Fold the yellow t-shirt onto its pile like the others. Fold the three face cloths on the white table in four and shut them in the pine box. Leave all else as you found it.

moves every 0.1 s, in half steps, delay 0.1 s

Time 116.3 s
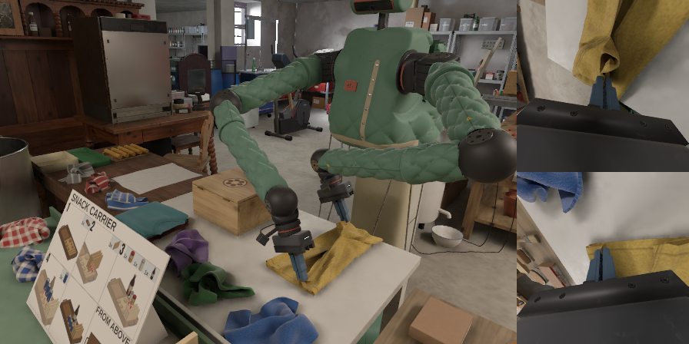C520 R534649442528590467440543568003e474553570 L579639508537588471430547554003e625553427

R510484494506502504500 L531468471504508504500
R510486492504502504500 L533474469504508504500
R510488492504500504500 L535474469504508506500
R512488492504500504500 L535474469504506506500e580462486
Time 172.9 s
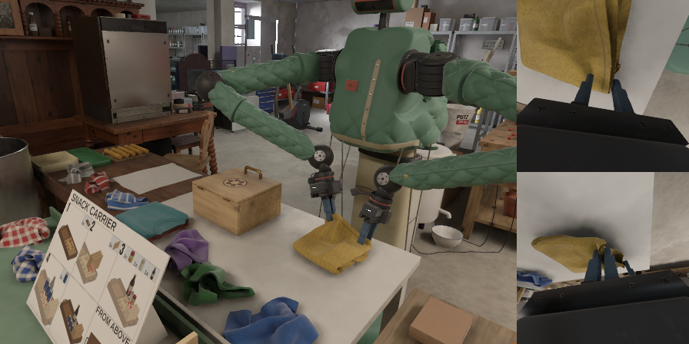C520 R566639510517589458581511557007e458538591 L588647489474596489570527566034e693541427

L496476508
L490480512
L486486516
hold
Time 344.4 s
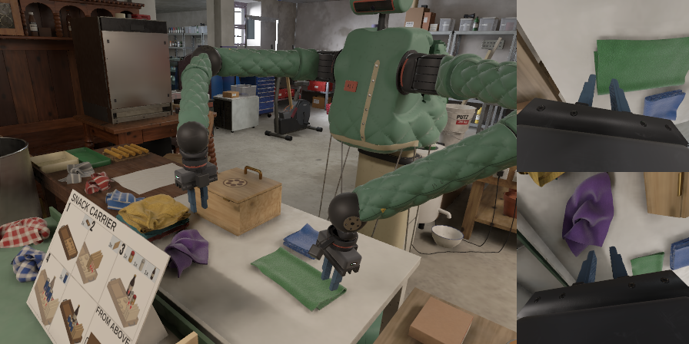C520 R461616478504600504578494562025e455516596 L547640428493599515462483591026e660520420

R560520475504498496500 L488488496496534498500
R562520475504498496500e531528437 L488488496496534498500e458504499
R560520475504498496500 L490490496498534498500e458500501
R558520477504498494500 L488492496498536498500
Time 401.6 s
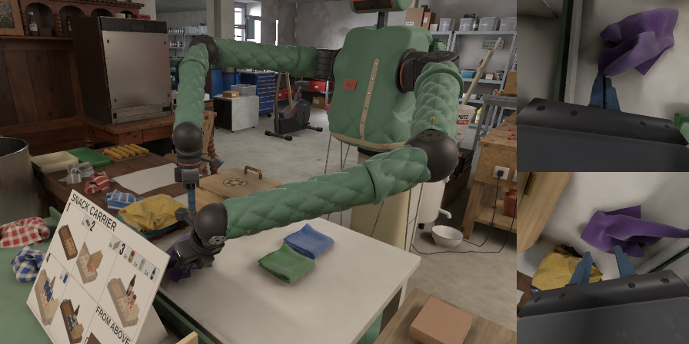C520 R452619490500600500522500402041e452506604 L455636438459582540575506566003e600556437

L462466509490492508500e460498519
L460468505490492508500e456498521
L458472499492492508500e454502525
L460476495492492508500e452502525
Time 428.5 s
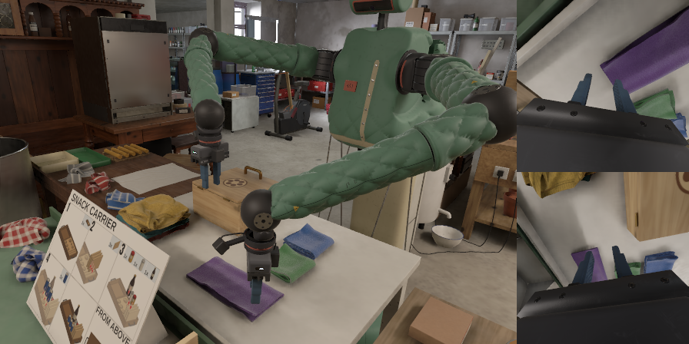C520 R467602497500600499568500574034e450499614 L501635412495600505492495600040e621530425

R534486587e489492556 L508506514506470500500
R534486587e491494554 L508506514506468500500
R534488587 L508508514506468500500
R534488587 L508508514506470500500e486514504
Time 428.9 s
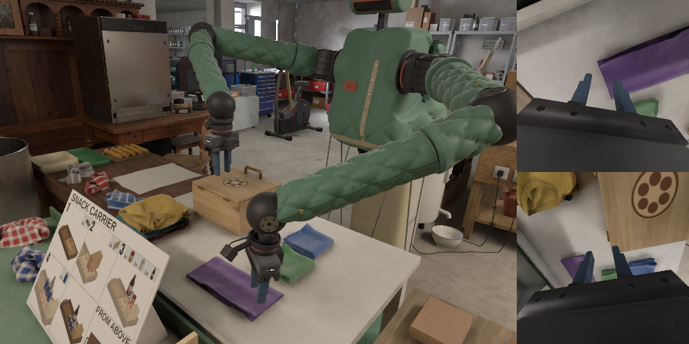C520 R474599515500600500568500574034e448493630 L503637414493599508469490595040e623531424

R534488585 L508506514506470502500e492510504
R534488587 L508504512506468502500
R534486585 L508508512506468500500
R534490587 L508510514506470500500
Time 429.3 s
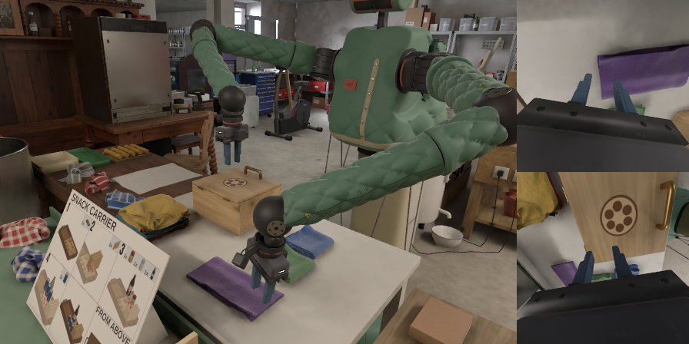C520 R482597534500600499568500574034e447490645 L504639416490599511447485584040e626531424

R534488587e503500564 L508506514506470502500
R532488579e505498556 L508504512506472502500e494514502
R521490550 L506502508504482500500
hold
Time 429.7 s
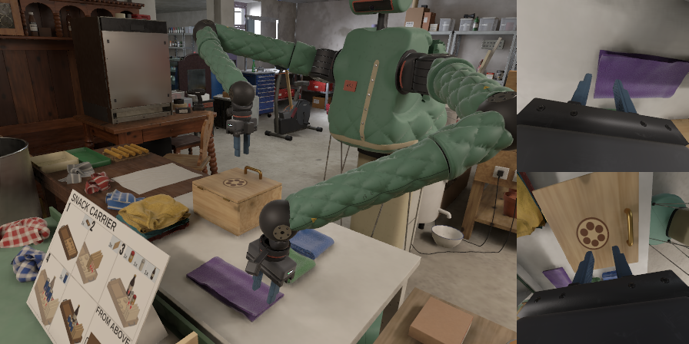C520 R489595552500600500568500574034e448490661 L506642419487598513430482569040e629533423

hold
hold
hold
hold
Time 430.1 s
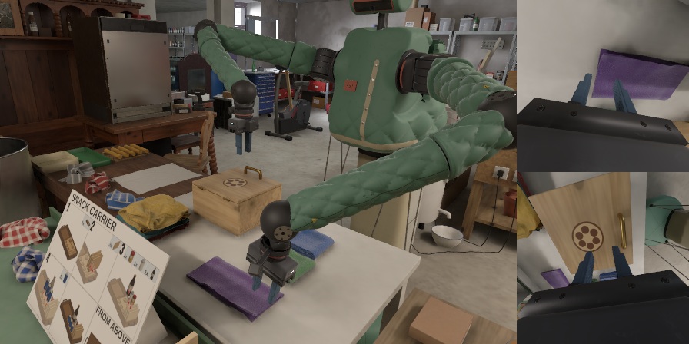C520 R490595554500600500568500574034e448490663 L506642419487598513428481567040e628533423

hold
hold
L502496502
hold
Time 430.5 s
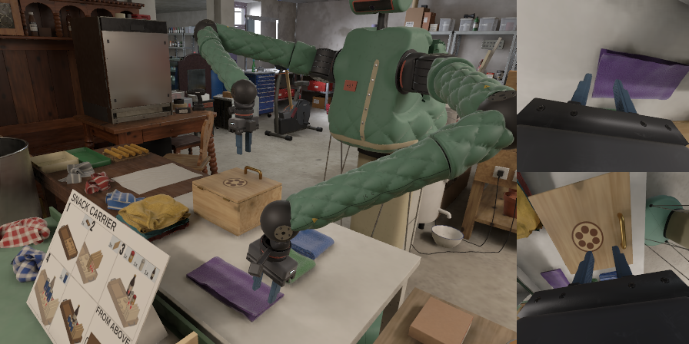C520 R490595554500600500568500574034e448489663 L506642419487598513428481567040e628532423

hold
L498528508
L494554516
L494558514
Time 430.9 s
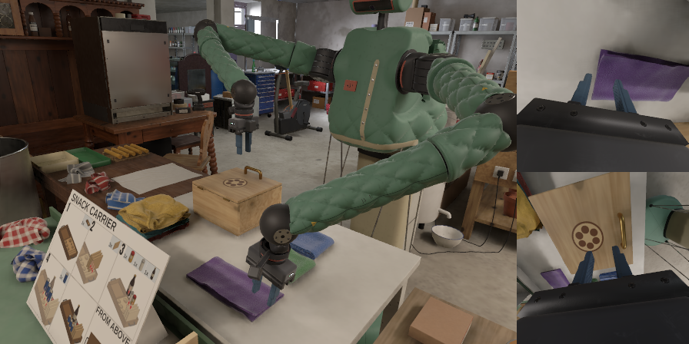C520 R490595554500600500568500574034e448489663 L506647420487598513428481567040e628534424

L496538506e470530513
L500518506e474518509
hold
hold
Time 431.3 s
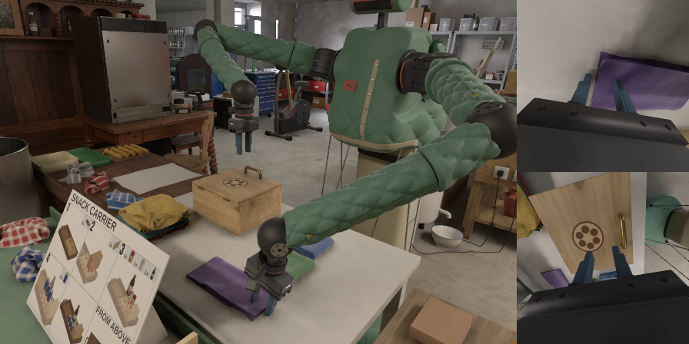C520 R490595554500600500568500574034e448489663 L505654421487598513428482567040e624538425

hold
L500502502500500502497
hold
L500502502502500500500
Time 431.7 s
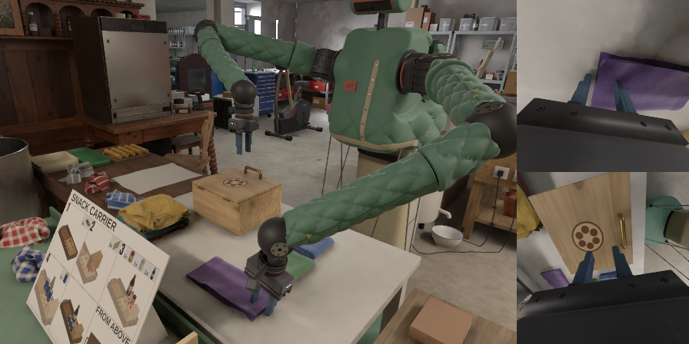C520 R490595554500600500568500574034e448490663 L505654421486598512428482567040e624538425

hold
L500500504500500502497
hold
L500500504502500502497
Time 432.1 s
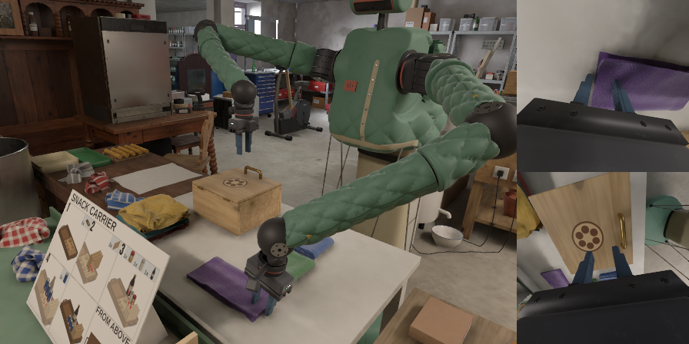C520 R490595554500600500568500574034e448490663 L505654421487598512428482567035e624539425

hold
L500500502500500502497
hold
L500500502500500500497
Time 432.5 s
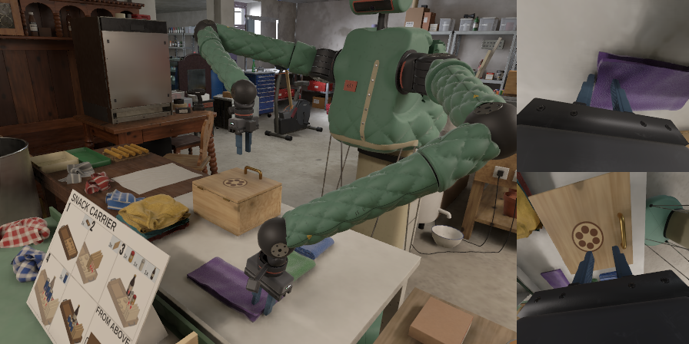C520 R490595554500600500568500574034e448490663 L505654421486598512428481567030e624539425

hold
L500498502502500500497
hold
L502498502500500502497
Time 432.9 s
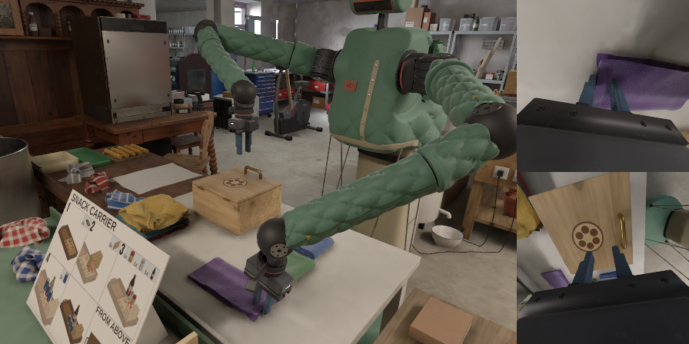C520 R490595554500600500568500574034e448490663 L505654422487598513428481566025e624539425

hold
L502498500498500500497
hold
L502500500500500500497
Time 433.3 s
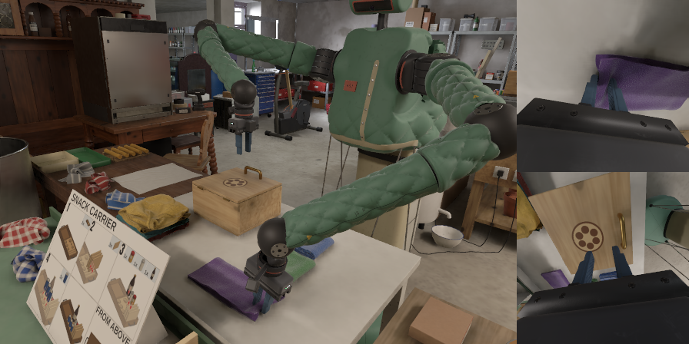C520 R490595554500600500568500574034e448490663 L505654422486598513428481567020e624539425

hold
L504500500500500500497
hold
L504500500498500498497
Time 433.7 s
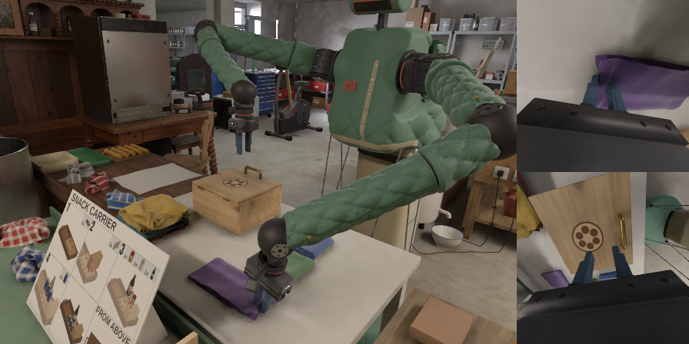C520 R490595554500600500568500574034e448490663 L505654422486598514428480567017e625539425

hold
L502500500500500500497
hold
L504500500498500500497
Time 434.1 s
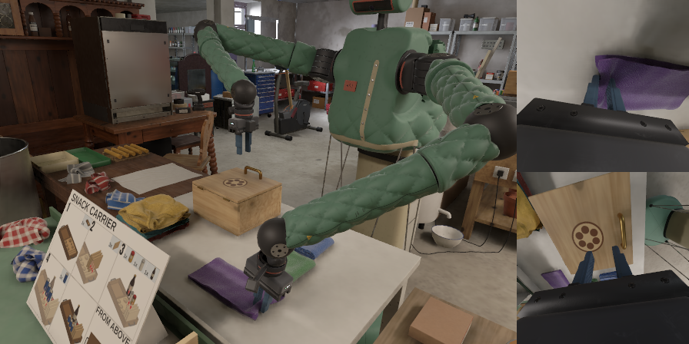C520 R490595554500600500568500574034e448490663 L504654422486598514428480566015e624539425

hold
hold
L504500500500500498493
L504500500500500498493
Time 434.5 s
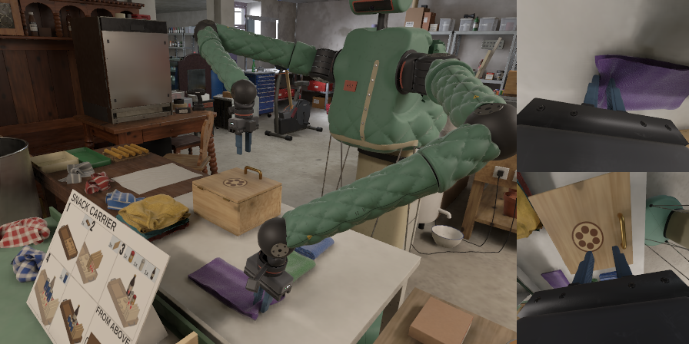C520 R490595554500600500568500574034e448490663 L504654422486598513428480567012e625539425

L504500500498500498494
L504500500498500500494
L504500500500500500494
hold
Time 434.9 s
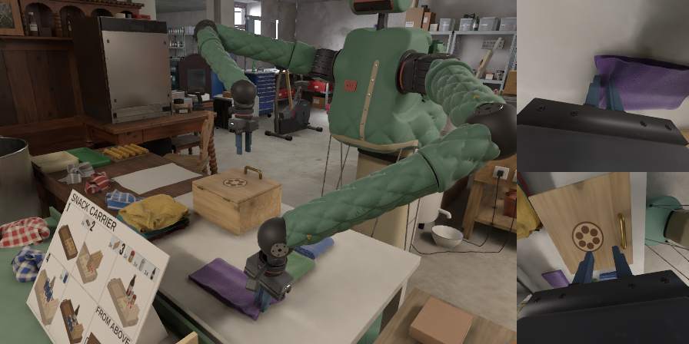C520 R490595554500600500568500574034e448490663 L505654422486598513428480567011e625539425

hold
L494482508496498496500
L484462516492498492500
L476452522492498490500e446472511
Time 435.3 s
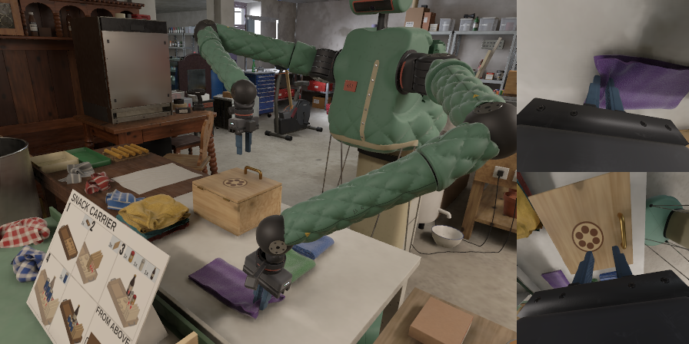C520 R490595554500600500568500574034e448490663 L503652423487598512427482566011e624538425

L475452527490498488500
L475456527488500488500
L474458525488500488500
L475460527488500486500
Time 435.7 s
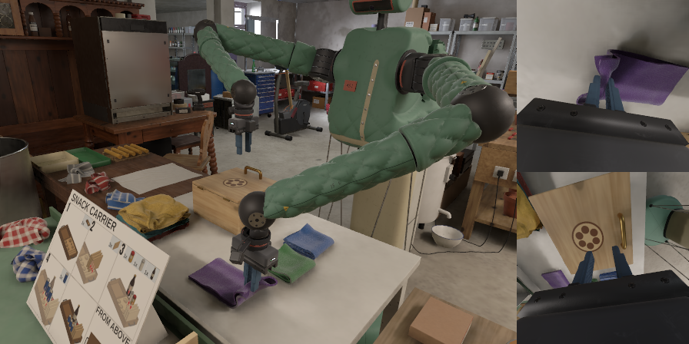C520 R490595554500600500568500574034e448490663 L498642428495600504426494567011e616530426

L473460527488500484500
L473462529488500484500
L471464529486500486500e423484532
L469474531486500486500e417484538
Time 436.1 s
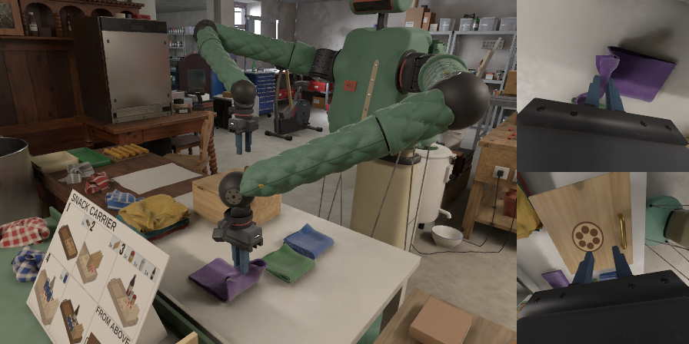C520 R489595554500600500568500574034e448489663 L491634433506600495425508566011e605524430

L469486531486500484500
L467494533484500484500
L469506533484500482500
L471516531486500484500
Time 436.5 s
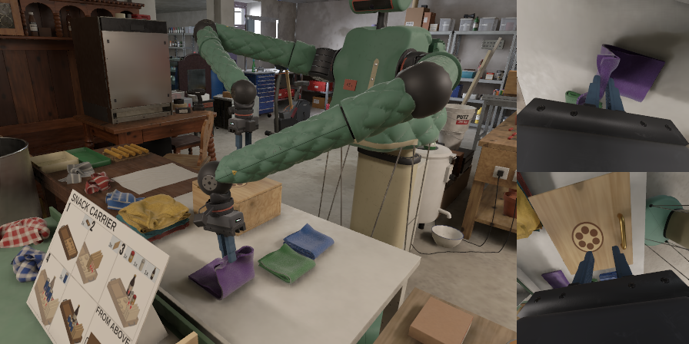C520 R489595554500600500568500574034e448489662 L484633440518597484427524564012e589520437

L471524529488500486500
L473528527488500486500
L473526527488500488500e423536562
L475530529488502488500
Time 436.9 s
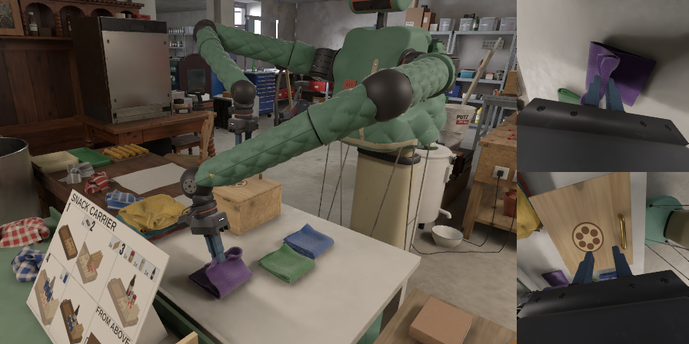C520 R489595554500600500568500574034e448489662 L476639447529593475431538561012e574524447

L475530527488502490500
L474532525490500492500
L478532520494500494500
L488522512
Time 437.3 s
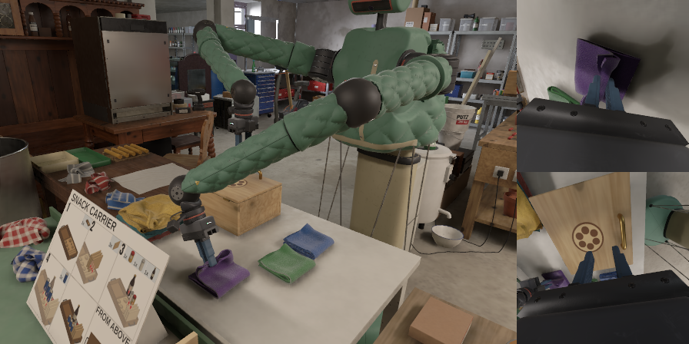C520 R489595554500600500568500574034e448489663 L470646452535588468434548558012e562531458

hold
L504498502
hold
hold
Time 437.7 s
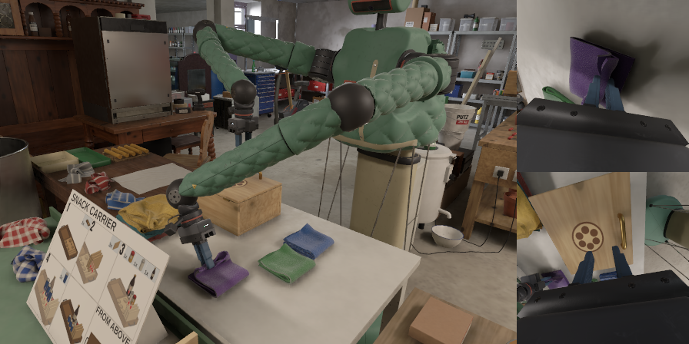C520 R490595554500600500568500574034e448489662 L469648453536588467435548558012e559534461

L502498500
L502500498
L502500496
hold
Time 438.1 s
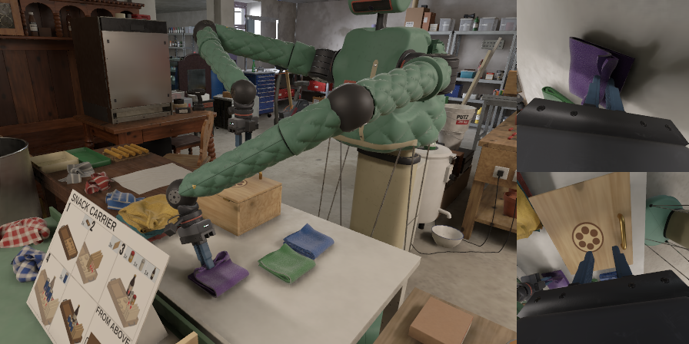C520 R489595554500600500568500574034e448489663 L469648453536587467435548558012e559534461

hold
L504496500508500508518
L504494500514500516500e516508484
L504494498510500512500
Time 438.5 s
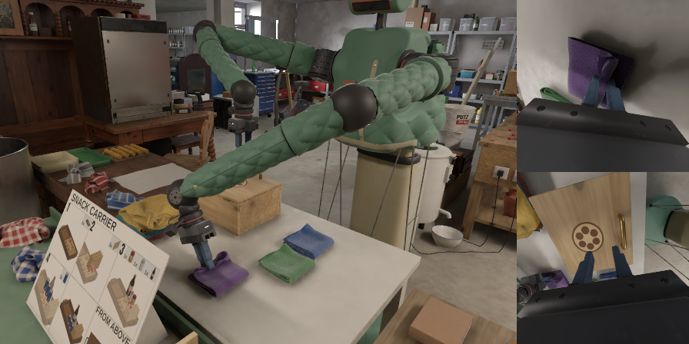C520 R489595554500600500568500574034e448489662 L469648453532590471433544560024e560534460

hold
hold
hold
hold
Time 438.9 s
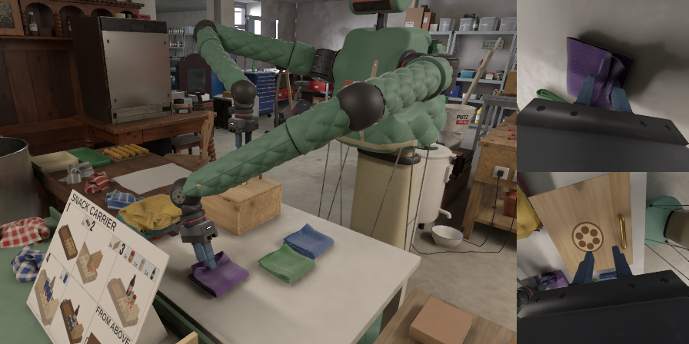C520 R489595554500600500568500574034e448489663 L469648453529592473432540561030e563533457

hold
hold
hold
hold
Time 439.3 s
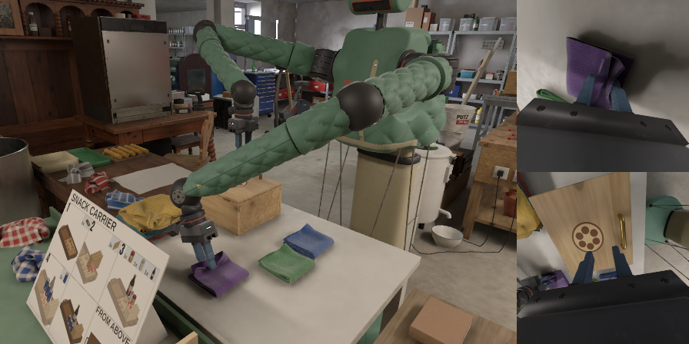C520 R489595554500600500568500574034e448489662 L469648453529592473432540561030e563533457

L504494500
hold
hold
hold
L492496510506500506500
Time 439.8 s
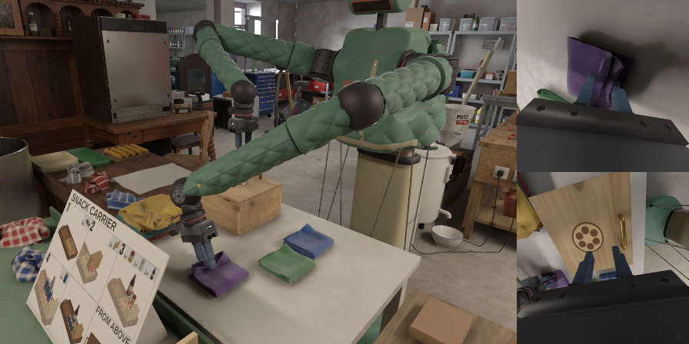C520 R489595554500600500568500574034e448489663 L469648453529592473432540561030e563532457

L480496520510500512500
L478496524508500510500
L480496522504500506500
L480496522
